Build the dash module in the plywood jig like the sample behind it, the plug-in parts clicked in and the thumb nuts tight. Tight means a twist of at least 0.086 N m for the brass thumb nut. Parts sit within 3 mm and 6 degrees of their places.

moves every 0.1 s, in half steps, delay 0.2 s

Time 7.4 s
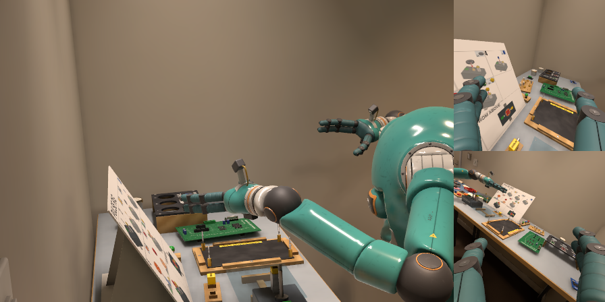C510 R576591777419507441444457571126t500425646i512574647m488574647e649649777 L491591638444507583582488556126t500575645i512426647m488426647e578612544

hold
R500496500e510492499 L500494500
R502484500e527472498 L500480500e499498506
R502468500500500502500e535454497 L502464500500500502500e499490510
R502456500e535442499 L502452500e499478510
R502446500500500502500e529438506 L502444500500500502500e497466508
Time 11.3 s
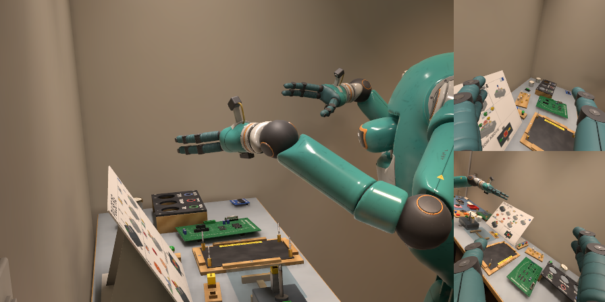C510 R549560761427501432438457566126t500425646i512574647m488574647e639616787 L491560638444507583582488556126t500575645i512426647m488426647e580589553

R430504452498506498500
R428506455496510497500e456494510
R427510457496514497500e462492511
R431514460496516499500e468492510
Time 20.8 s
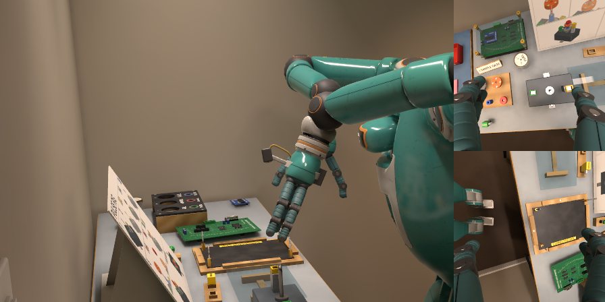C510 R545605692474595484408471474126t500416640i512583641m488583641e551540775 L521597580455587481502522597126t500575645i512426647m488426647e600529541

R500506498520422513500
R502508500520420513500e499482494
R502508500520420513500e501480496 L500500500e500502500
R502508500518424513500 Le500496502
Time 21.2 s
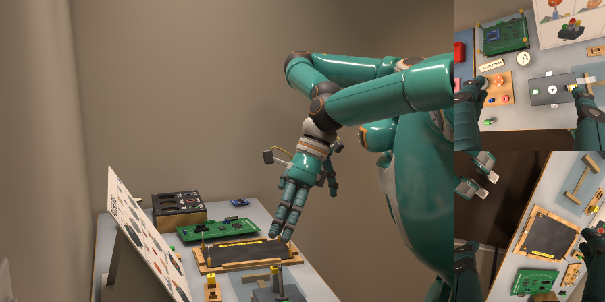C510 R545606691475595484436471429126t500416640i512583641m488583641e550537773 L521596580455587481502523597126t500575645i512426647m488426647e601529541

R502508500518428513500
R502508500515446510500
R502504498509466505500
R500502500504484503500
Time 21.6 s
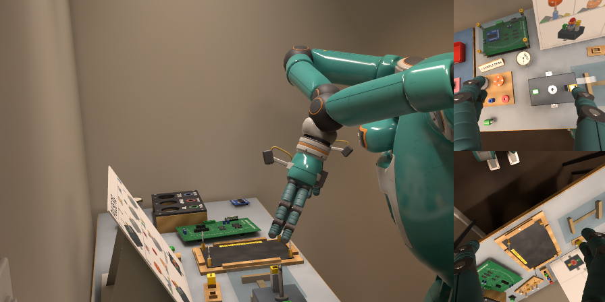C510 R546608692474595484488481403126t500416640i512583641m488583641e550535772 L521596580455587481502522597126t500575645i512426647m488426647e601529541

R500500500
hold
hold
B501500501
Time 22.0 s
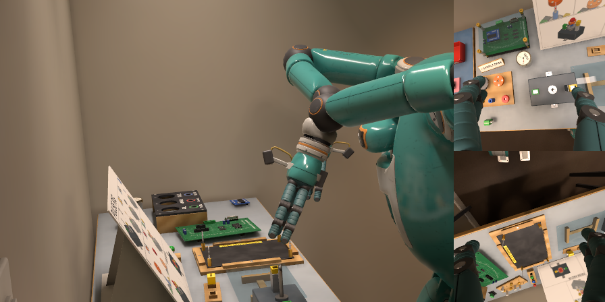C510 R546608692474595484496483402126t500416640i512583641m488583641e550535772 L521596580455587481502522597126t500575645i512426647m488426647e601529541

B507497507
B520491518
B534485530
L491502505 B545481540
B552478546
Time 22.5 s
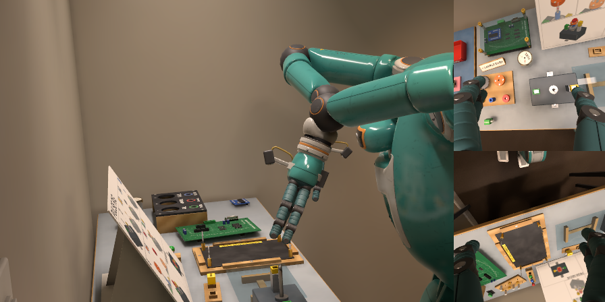C510 R541608691474595484499483402126t500416640i512583641m488583641e538534772 L521596578456587480499522598126t500575645i512426647m488426647e600529544

B554478548
B552479546
B544482539
B533486530
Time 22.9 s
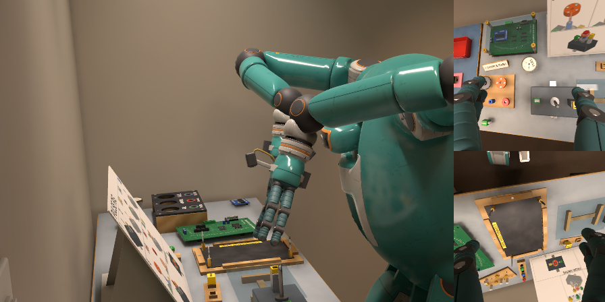C510 R517609690477595480512482402126t500416640i512583641m488583641e504535770 L512596576459587474485522596126t500575645i512426647m488426647e597530552

B519492518
hold
hold
hold
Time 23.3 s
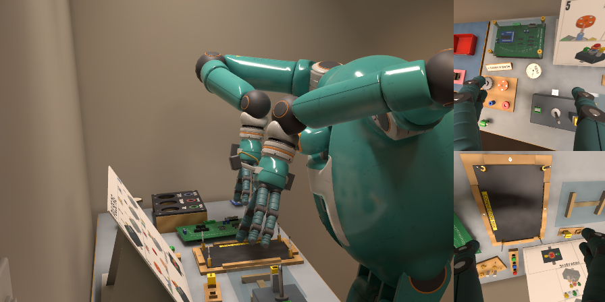C510 R504609688479595478520482404126t500416640i512583641m488583641e489535767 L507597574462588470478523595126t500575645i512426647m488426647e595529555

hold
hold
hold
hold
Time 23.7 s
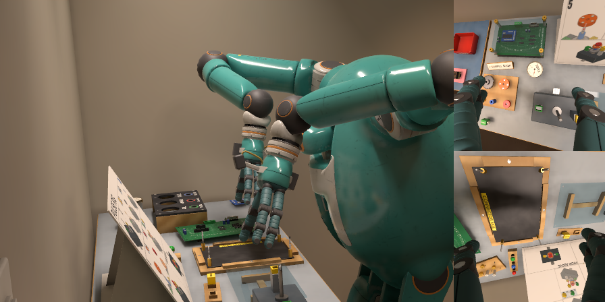C510 R505609688479595478520482404126t500416640i512583641m488583641e490535767 L509597573461587471478522595126t500575645i512426647m488426647e595529555

hold
hold
hold
R500500500505500497500
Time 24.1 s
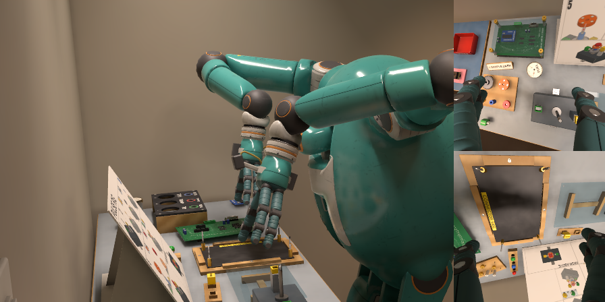C510 R505608688479595478520483404126t500416640i512583641m488583641e490535767 L509596573461587471478522595126t500575645i512426647m488426647e595529555

R500500502509500493500
R498498502518502488500
R496498501525502483500
R498498500529502482500
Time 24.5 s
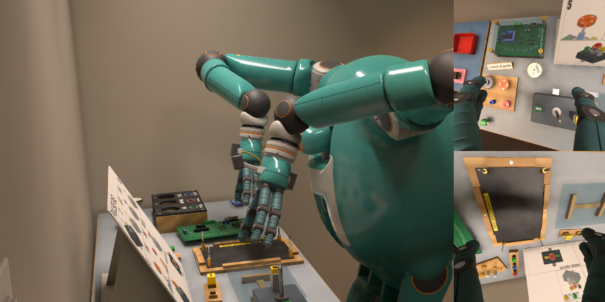C510 R505608688483598485518488402126t500416640i512583641m488583641e489533765 L509596573461587471478522595126t500575645i512426647m488426647e595529555

R498500500527502482500
R498500500520502487500
R500500502513500492500
R500500502507500495500
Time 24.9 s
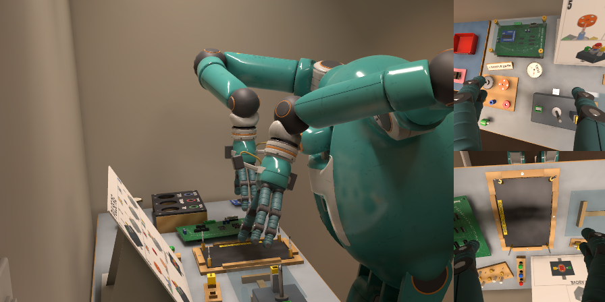C510 R505608689496600504516504401126t500416640i512583641m488583641e488532757 L509597573461587471478522595126t500575645i512426647m488426647e595529555

hold
R500500500
hold
R500500500500502502500
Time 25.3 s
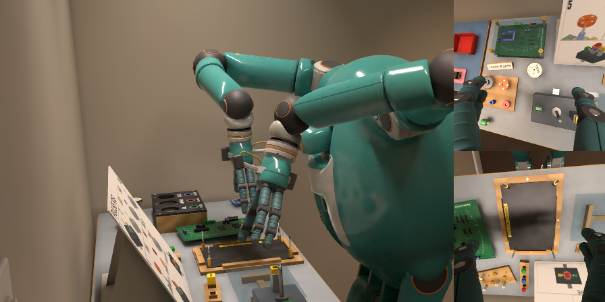C510 R505608689498600507516507402126t500416640i512583641m488583641e488533755 L509596573461587471478522595126t500575645i512426647m488426647e595529555

R497502508500512502500
R496504516500526502500
R494508525499550504500
R493510533499570506500e504494531
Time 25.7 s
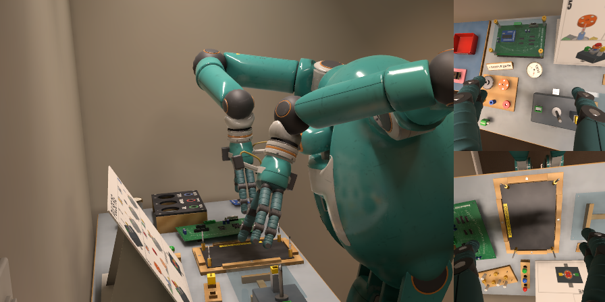C510 R504609690498600507510507401126t500416640i512583641m488583641e488533757 L509596573461587471478522595126t500575645i512426647m488426647e595529555

R493510535499580506500e505492533 Le500500500
R493508533499584506500e507496533
R494508531499584506500e508498531 Le500494502
R494508529499584506500e506500529
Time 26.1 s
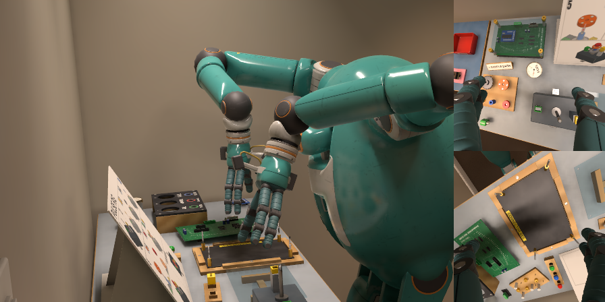C510 R503611697497600507460505409126t500416640i512583641m488583641e489532764 L508597573461587471478522595126t500575645i512426647m488426647e595528556

R494510527499586506500e504500527
R494506525499586506500 Le500500500
R494506525499584506500
R494506525499584508500
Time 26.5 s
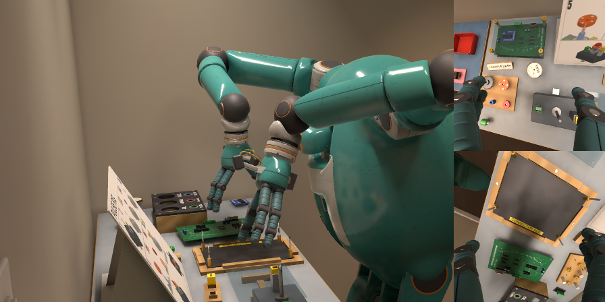C510 R502612703497600507413501450126t500416640i512583641m488583641e491531770 L509597573461587471478522595126t500575645i512426647m488426647e595530555

R496508526499586506500
R495506523499586506500
R495506523499586506500
R495506523499584506500e507498521
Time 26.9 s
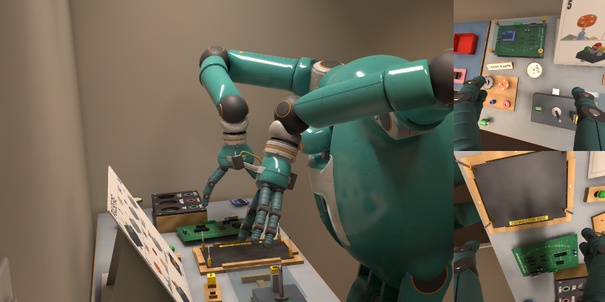C510 R501614709497600507402496519126t500416640i512583641m488583641e492532775 L509596573461587471478522595126t500575645i512426647m488426647e595529555

R497506524499584508500e509496521 Le500500500
R495506522499586508500e509498521
R495506522497586506500e509500521
R497508522497584506500 Le500502500
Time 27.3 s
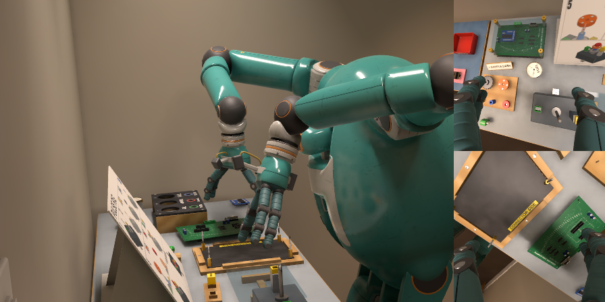C510 R500615714496600507432492573126t500416640i512583641m488583641e494532780 L508596573461587470478522595126t500575645i512426647m488426647e595529555

R497506522499584506500
R493504521499586508500
R495508522499586506500
R495506522499584506500
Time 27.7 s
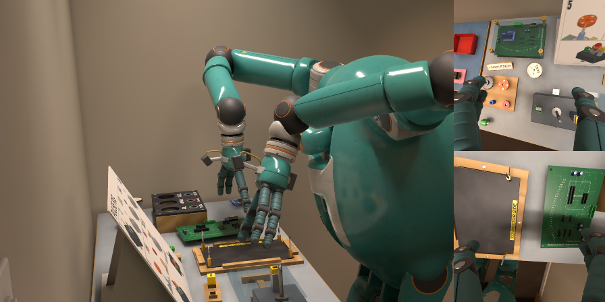C510 R499616718497600507481493598126t500416640i512583641m488583641e496533785 L509596573461587471478522595126t500575645i512426647m488426647e595529555

R495506522499584506500
R497506524497586506500e513500522
R497506524497586508500e513498520
R495506523499584508500e511500520
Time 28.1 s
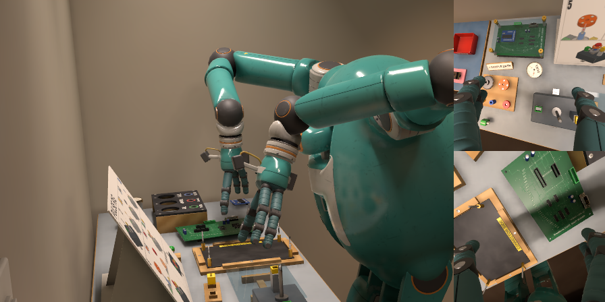C510 R498618723497600507543495590126t500416640i512583641m488583641e499534790 L509597573461587471478522595126t500575645i512426647m488426647e595530555

R495508523499584506500e511504520
R495508523499586506500
R495506523497586506500
R495506523497586506500
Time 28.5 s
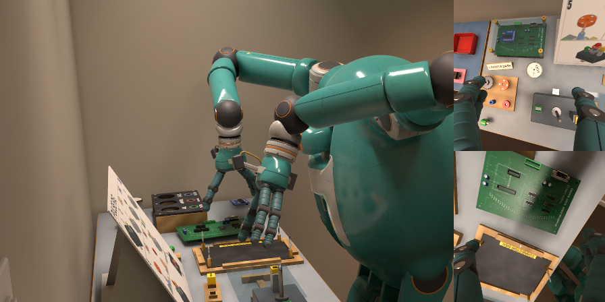C510 R497619729496600507591500541126t500416640i512583641m488583641e501534794 L509596573461587471478522595126t500575645i512426647m488426647e595530555

R494506525499584506500
R494508525499584506500e515500520
R494510525497586508500e517498521 Le500498500
R494512527497586508500
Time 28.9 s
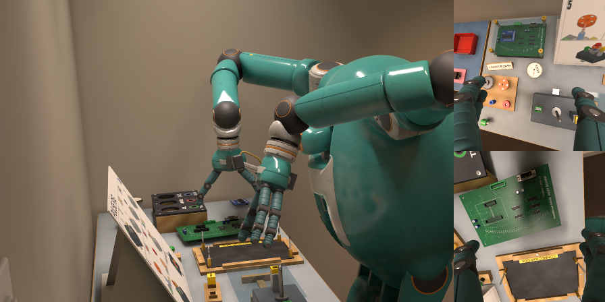C510 R496621733497600507599504487126t500416640i512583641m488583641e505536799 L509597573461587471478522595126t500575645i512426647m488426647e595529555

R496514530499584506500
R494514529499584506500
R494522529497582506500
R494526525497576506500e512508516
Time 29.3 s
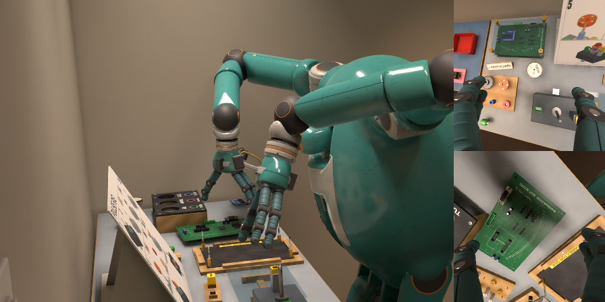C510 R494624740496600508566508425126t500416640i512583641m488583641e508537804 L509596573461587471478522595126t500575645i512426647m488426647e595529555

R498522516499556504500 Le500500500
R499516506500536502500
R500508502500518502500
hold
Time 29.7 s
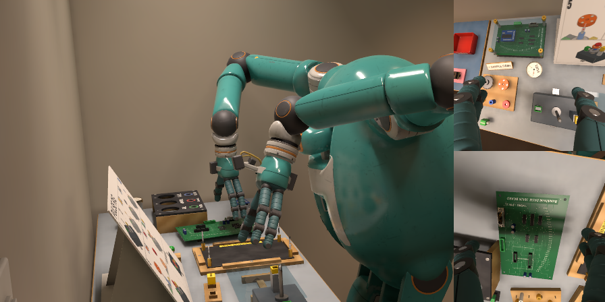C510 R494628744496600507528508404126t500416640i512583641m488583641e510539806 L508596573461587470478522595126t500575645i512426647m488426647e595529555

R500500500
hold
R498502500
R492504499
R484508496
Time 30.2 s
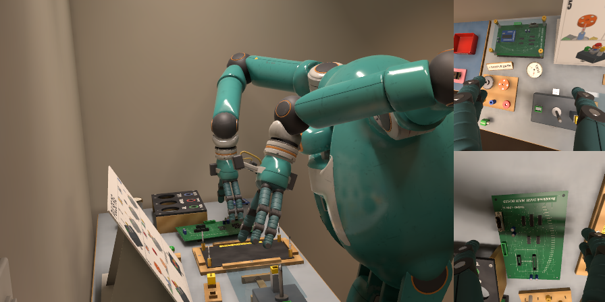C510 R494629744496600507526508404126t500416640i512583641m488583641e510539806 L509596573461587471478522595126t500575645i512426647m488426647e595529555

R473516492498498500500
R465524489
R471530490
R482534495
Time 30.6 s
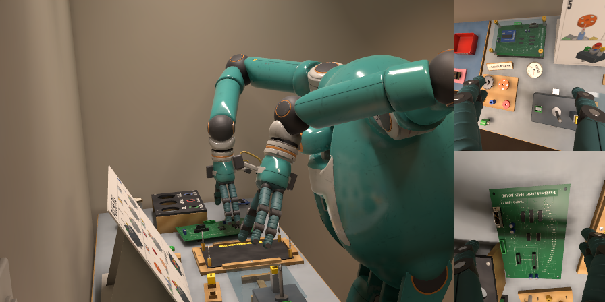C510 R488632743496600507527507404126t500416640i512583641m488583641e508542804 L509596573461587471478522595126t500575645i512426647m488426647e595529555

R492532499500500500500
R498528500
R500520500
R500512500
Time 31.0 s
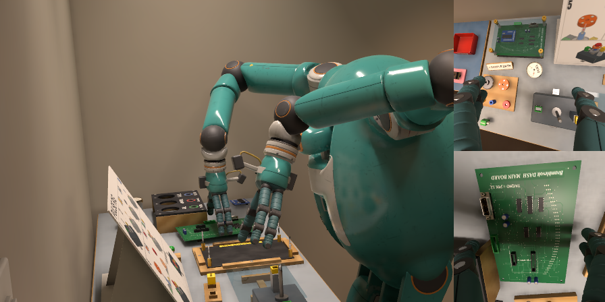C510 R486638742497600507527507404126t500416640i512583641m488583641e505546802 L509596573461587471478522595126t500575645i512426647m488426647e595529555

R500506500
hold
hold
hold
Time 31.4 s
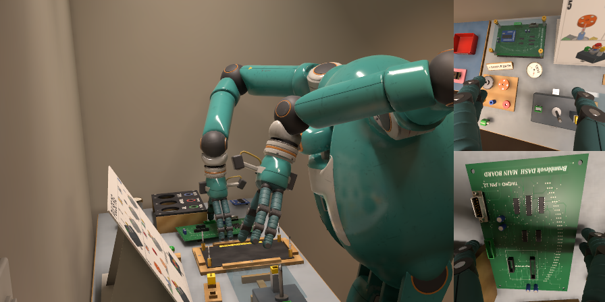C510 R486640742497600507527507404126t500416640i512583641m488583641e505547801 L509596573461587471478522595126t500575645i512426647m488426647e595529555

Rt500508505i500493505m500493505
Rt500511506i500489506m500489506
Rt500511505i500488505m500488505
Rt500502501i500498501m500498501
Rt500503501i500499501m500499501
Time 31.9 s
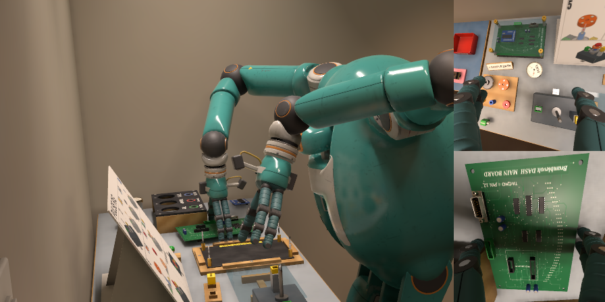C510 R486640742496600507527507404126t500424645i512574646m488574646e505547801 L509596573461587471478522595126t500575645i512426647m488426647e595529555

Rt500506503i500496502m500496502
hold
hold
Rt500507503i500495502m500495502
Rt500508503i500494502m500495502
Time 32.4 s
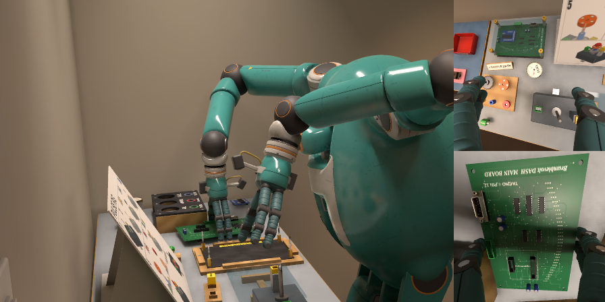C510 R486640742496600507527508404126t500424645i512574646m488574646e505547801 L509596573461587471478522595126t500575645i512426647m488426647e595529555

Rt500509503m500494502e495488493
Rt500510503i500493502m500493502e490472484 Le500500500
Re489464480
Rt500511504i500492503m500492503e487462476
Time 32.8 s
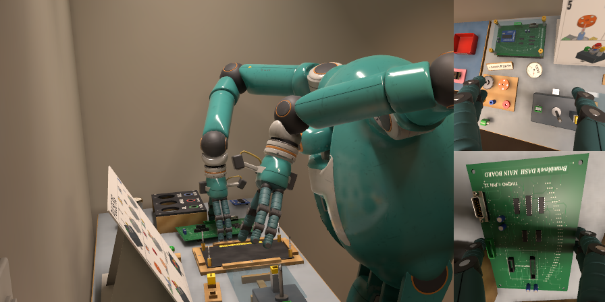C510 R486640742496600507527508404126t500425645i512574646m488574646e504544800 L509597573462587471478522595126t500575645i512426647m488426647e595530555

Re488462474 Le500500500
Re488462472
Re488462468
Re489462466
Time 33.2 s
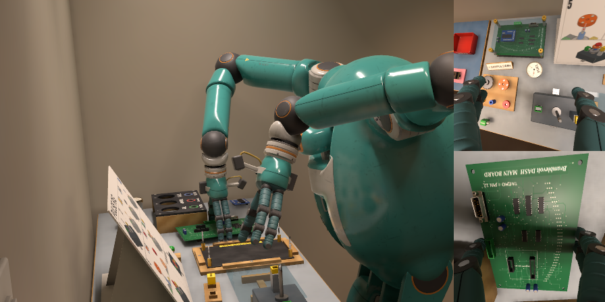C510 R486640742496600507527508404126t500425646i512573647m488573647e501535794 L509596573461587470478522595126t500575645i512426647m488426647e595530555

Re490468470
R500500500 Le500502500
R500496498t500513504i500491503m500491503e498488488
R501492496
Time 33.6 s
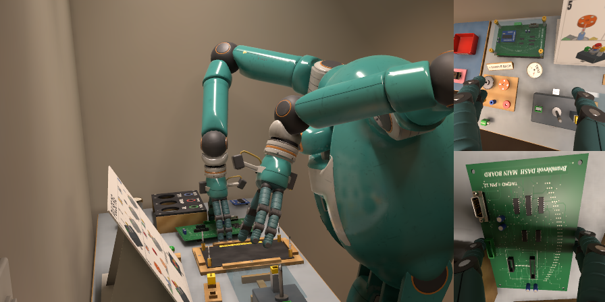C510 R486640742497600507527508404126t500425646i512573647m488573647e499529789 L509597573462587471478522595126t500575645i512426647m488426647e595530555

R501488496
R503482494t500514504i500490503m500490503
R501476496t500516505i500489504m500489504
R500472498
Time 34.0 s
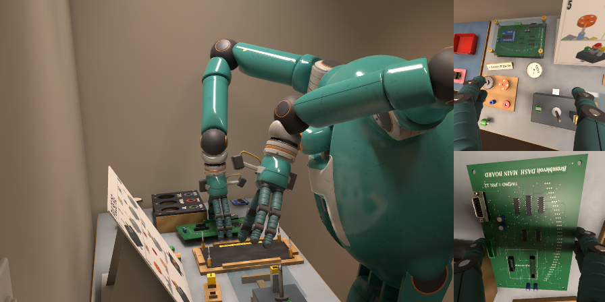C510 R486637741497600506527507404126t500426646i512573647m488573647e500527788 L509596573461587470478522595126t500575645i512426647m488426647e595529555

R500468500t500517505i500487504m500487504
R500468500
R500474500t500519505i500485504m500485504
R500482498
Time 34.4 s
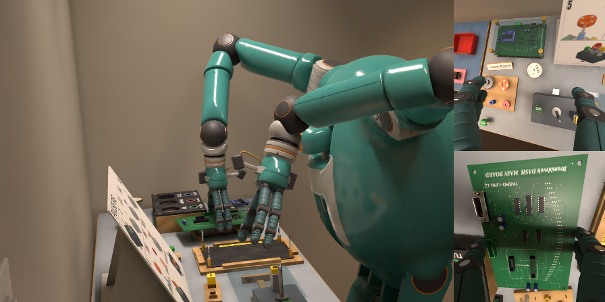C510 R486631741497600506527507404126t500426646i512573647m488573647e502523790 L509596573461587471478522595126t500575645i512426647m488426647e595529555

R500488500t500521505i500484504m500484504
R498488500t500522506i500483505m500483505
R504484486t500524506
R516478460502502500500t500525506i500482505m500482505e488482468
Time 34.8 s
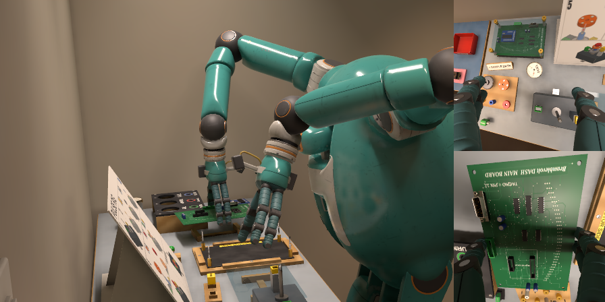C510 R486628741497600506527507404126t500426646i512572647m488572647e503521791 L509596573461587471478522595126t500575645i512426647m488426647e595529555

R526478431500504500500e476482442 Le500506498
R531484409500504500500e467488423
R540498407499502496500e467472390
R532502432499500496500e496414346 Le500504498
